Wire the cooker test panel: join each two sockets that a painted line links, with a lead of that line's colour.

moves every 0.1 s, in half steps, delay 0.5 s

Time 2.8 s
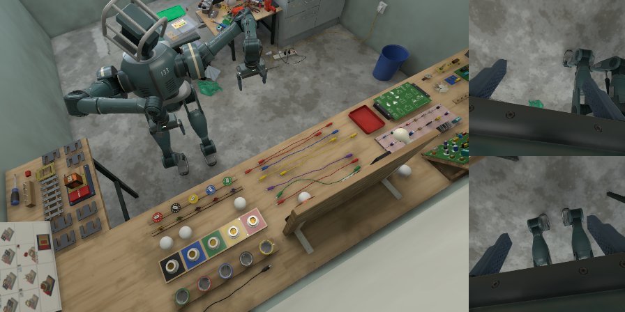C561 R414727405501600501405501470110e338669410 L509717468501600500405501469110e503680541

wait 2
L499500496498500499500
L499498490493500498500
L499498482487502498500
L497498474482504495500
L499498467477506494500
L503498458474510491500
L513504451470516483500
L524512445471524479500
L531514439473532472500
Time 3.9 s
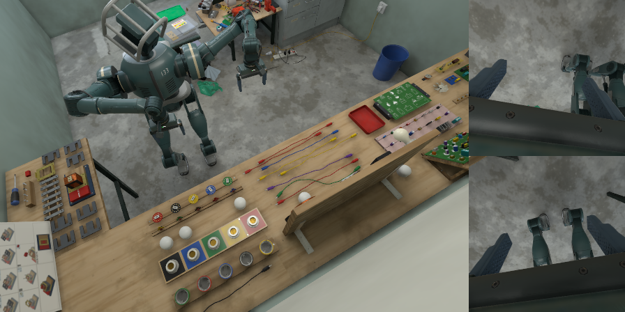C561 R414727405501600501405501470110e338669410 L509716465503600491405500470110e504682542

L533514434474538466500
L528510430472542460500
L522506425470546454500e509532495
L513498420471552448500e512536490
L496488414470558440500e512534490
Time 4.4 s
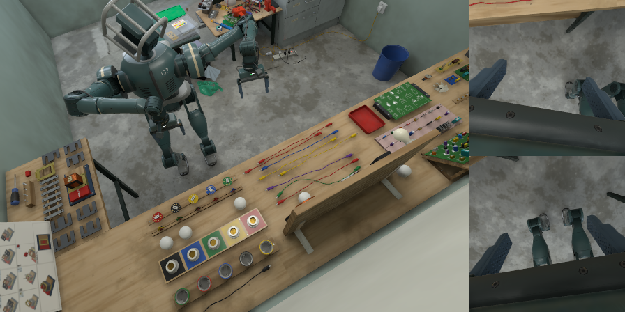C561 R414727406501600501405501470110e338669410 L514718451515593465401511487110e507690542

L479480410469562434500e512532482
L460468410467564428500e513534480
L449448415462562424500e513532480
L448422427454554426500e509524481
L450396441448546427500e507516481
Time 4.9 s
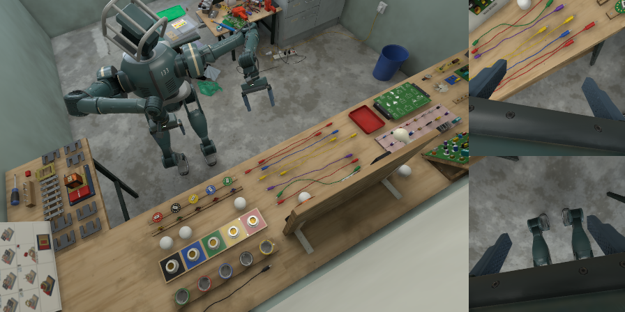C561 R414727405501600501405501470110e338669410 L518718430528569433419555522110e510699539

L443386454446542426500e509514479
L429388468447540424500
L412400483449540421500
L396418498450542419500
L382440510453544414500e506508471
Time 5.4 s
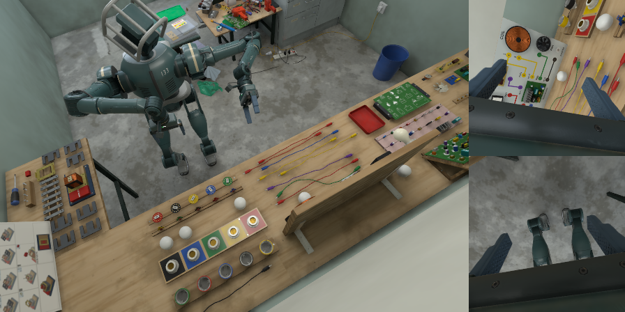C561 R414727405501600501405501470110e338669410 L508705410519526405481596523110e512705535

Re500496500 L377466520456542411500e506498471
L373492528459542406500e506494469
Re501498502 L373522536461546399500e506492469
Re501500504 L390554537468544401500e504488470
L413574537471540404500e502488470
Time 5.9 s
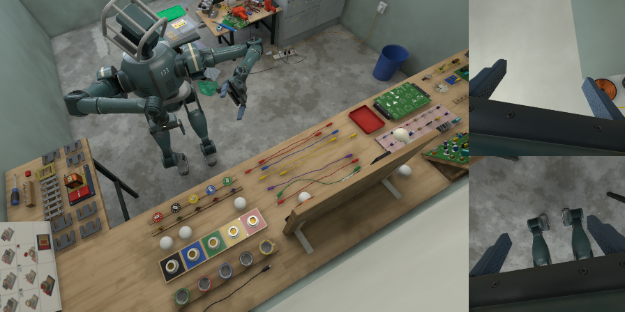C561 R414727405501600501405501470110e338669410 L484679405480479404552581471110e514709528

L436594537477540403500e501484475
L464606533482538405500e501482473
L491610527486534406500e500478477
L517610522490532407500e500478477
L541602520493528410500e496472480
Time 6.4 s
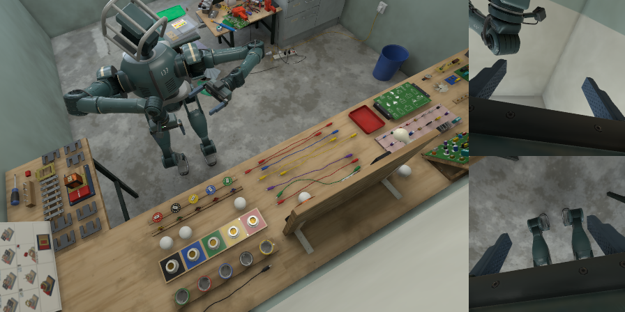C561 R414727406501600501405501470110e338668410 L453684413429493430570502429110e516708520

L563592516498524411500e497472482
L578574511501522415500e497472482
L584558503500520421500e495468481
L584542495498518426500e495470483
L578526488497518430500e495468481
